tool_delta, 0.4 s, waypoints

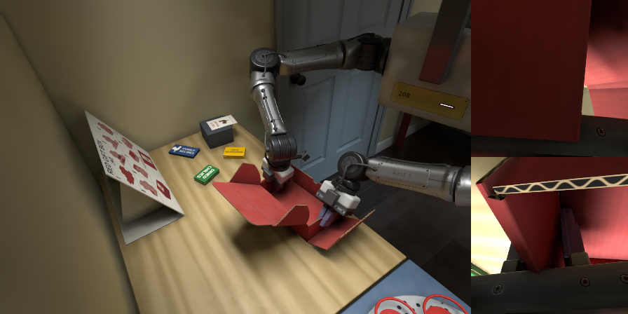R 64 669 687, -11 98 15, 57 19 -80, 24. L 181 648 506, -50 79 -35, 58 0 -82, 3. Base. Camera 694, -6 62 78, 99 10 0

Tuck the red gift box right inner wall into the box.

R510501525501500500499 L500502498501500499497 B500500500
